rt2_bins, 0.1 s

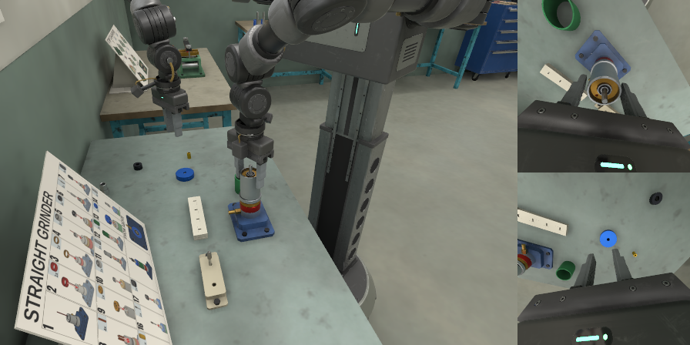R 422 -298 182, 0 0 -100, 0 -100 0, 31. L 401 -7 144, 0 0 -100, -2 100 0, 60. Base. Camera 879 464 607, -61 -56 -55, -69 73 2

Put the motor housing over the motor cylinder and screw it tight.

0 128 128 128 128 128 128 184 128 128 128 128 128 170 116 128 128 128
